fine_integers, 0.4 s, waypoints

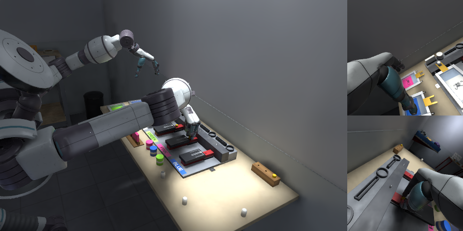R 853 -41 922, 0 1 -100, -1 -100 -1, 5, tips 21 39 154, 24 73 156, 9 56 78. L 823 433 1123, 0 0 -100, -100 0 0, 119, tips 22 14 152, 30 -130 154, 6 -130 154. Base. Camera 189 -933 1616, 47 75 -46, 86 -51 4
85252,-4051,92156,-31292,216,47,487,2126,3900,15394,2413,7252,15605,874,5603,7839,82343,43315,112348,-22176,22209,-60,11900,2155,1356,15194,2991,-12963,15359,581,-13017,15447,0,0,0

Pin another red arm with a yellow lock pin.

85239,-4051,92986,-31291,218,50,1017,2122,3458,15388,2317,7721,15595,874,5603,7826,82337,43317,112351,-22176,22209,-60,11900,2155,1356,15194,2991,-12963,15359,582,-13016,15446,2,2,0
